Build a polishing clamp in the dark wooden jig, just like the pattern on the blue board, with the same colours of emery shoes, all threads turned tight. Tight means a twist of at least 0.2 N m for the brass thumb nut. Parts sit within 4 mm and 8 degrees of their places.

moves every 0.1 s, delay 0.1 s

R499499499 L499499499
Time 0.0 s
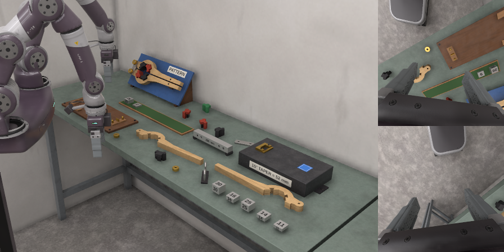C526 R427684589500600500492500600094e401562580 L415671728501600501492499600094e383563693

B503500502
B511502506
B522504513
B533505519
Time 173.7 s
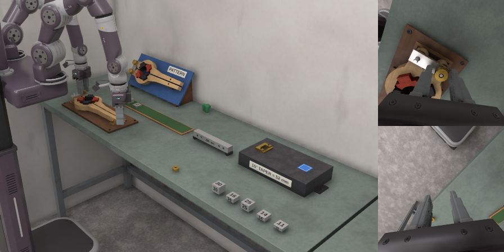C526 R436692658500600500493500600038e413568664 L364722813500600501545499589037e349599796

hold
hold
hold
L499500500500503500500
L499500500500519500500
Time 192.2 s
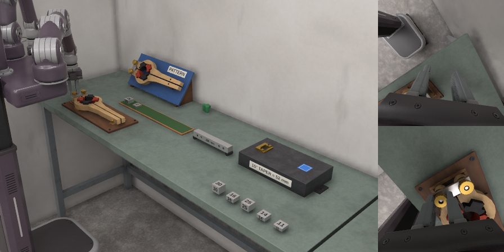C526 R353722804499600501593500538026e359614755 L307692818500600500504500600044e306570793

hold
hold
R500499499500488500511
R500499499500474500500
R500499498500459500500
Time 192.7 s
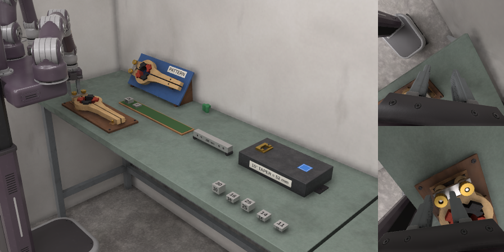C526 R353722804499600500588500548037e359614755 L307692818500600500504500600044e306570793

R500499498500448500500
R500499498500443500500
R500499498500442501500
R500499498499443501500
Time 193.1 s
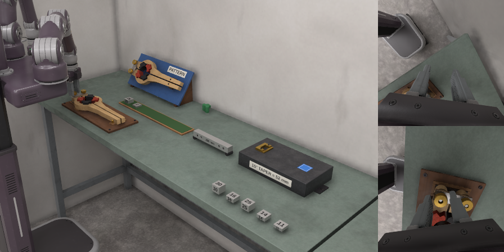C526 R353722804500600500531500595036e359614755 L307692818500600500504500600044e306570793

R500499498499443500500
R500499499500442500500
R500499499500442501500
R500499499500443501500
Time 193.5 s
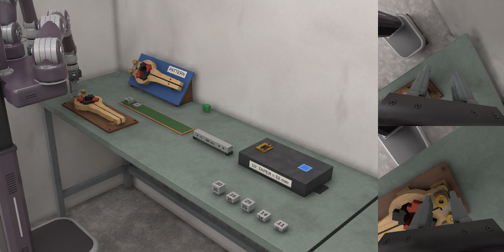C526 R353722804500600499449500586036e359614755 L307692818500600500504500600044e306570793

R501499498500443500500
R500499498500442500500e499498503 Le500500500
R500499498499442500500
R500499499499443500500
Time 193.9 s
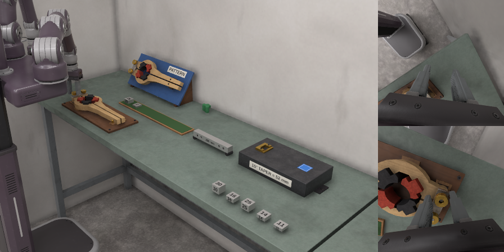C526 R353722804500600499402500519036e358614756 L307692818500600500504500600044e306570792

R500499499500443500500
R500499499500442501500
R500499498500442501500
R500499498500443500500
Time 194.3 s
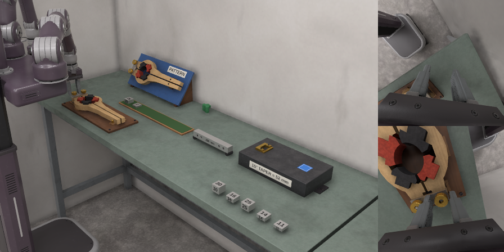C526 R353722804501600499421500438036e358614756 L307692818500600500504500600044e306570793

R500499499500443500500
R500499499500442500500
R500499498500442500500
R500499498500443500500
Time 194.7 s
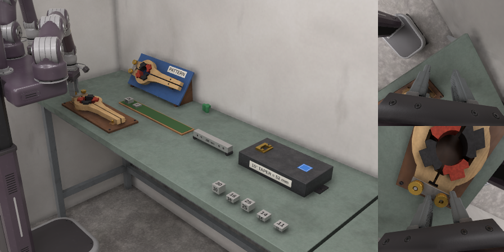C526 R353722804501600500494500400036e358614756 L307692818500600500504500600044e306570793

R500499499500443500500
R500499499500442500500
R500499499500442501500
R500499499499443501500
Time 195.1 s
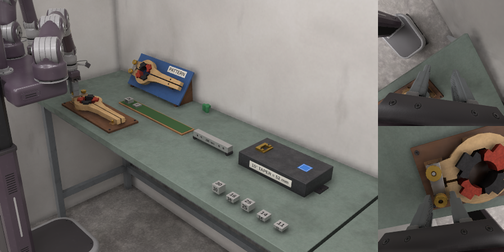C526 R353722804501600501571500430036e358613756 L307692818500600500504500600044e306570793

R500499499500447500500
R500499499500466500500
R500499498500487500500
hold
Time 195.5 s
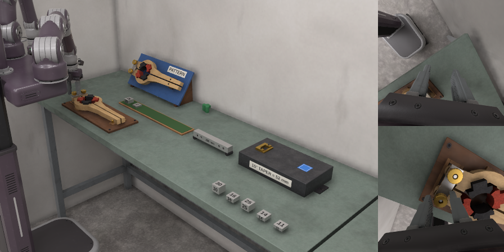C526 R353722804500600500599500484036e358614756 L307692818500600500504500600044e306570793

R500499499
R500499499500502500463
R500499499500513500500
R500499499501526500500
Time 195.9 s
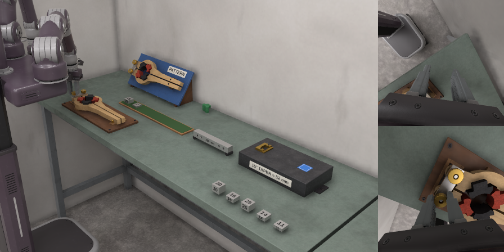C526 R353722804500600500598500481026e358614756 L307692818500600500504500600044e306570793

R500499499501541500500
R500499499500552500500
R500499498500556500500
R501499498500557499500
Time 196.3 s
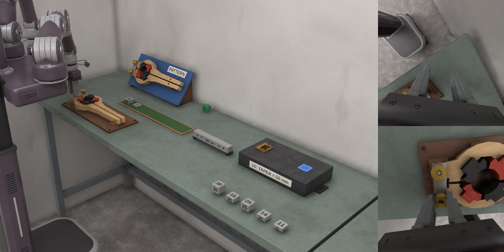C526 R353722804500600500568500426026e358614756 L307692818500600500504500600044e306570793

R501499498500558499500
R501499498500558499500
R500499498500558499500
R500499498500557499500
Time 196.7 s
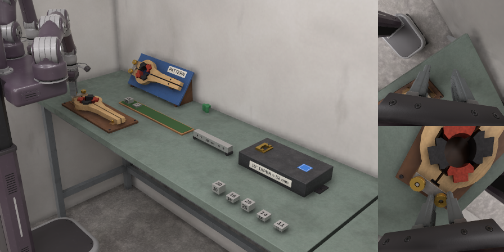C526 R353722804501600500479500402026e358614756 L307692818500600500504500600044e306570793

R500499498500557499500
R500499498501558499500
R500499498501558499500
R500499498501557500500
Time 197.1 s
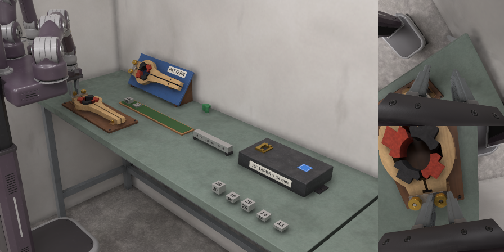C526 R353722804501600500418500442026e358614756 L307692818500600500504500600044e306570793

R500499499500557500500
R500499499500558500500
R500499499501558499500
R500499499501558499500
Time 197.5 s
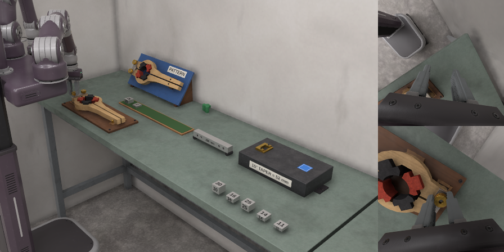C526 R353722804500600499403500523026e359615756 L307692818500600500504500600044e306570792

R500499499500557499500
R500499499500557500500
R500499498501558500500
R500499498500558499500
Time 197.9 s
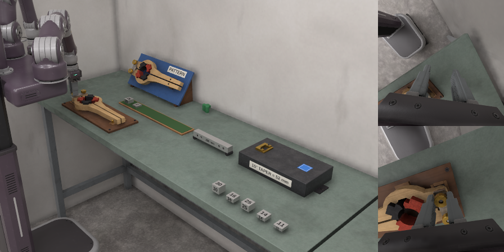C526 R353722804499600499453500588026e359615756 L307692818500600500504500600044e306570793

R500499499500558499500
R500499498500557499500
R500499498501557500500
R500499499501558500500
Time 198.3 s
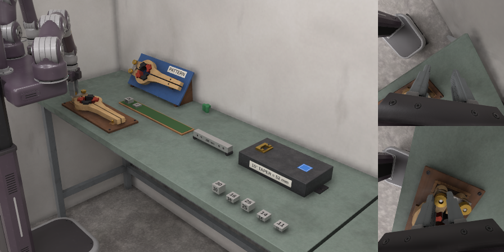C526 R353722804499600500535500594026e359615755 L307692818500600500504500600044e306570793

R501499499500558499500
R501499498500553499500
R500499498500534499500
hold
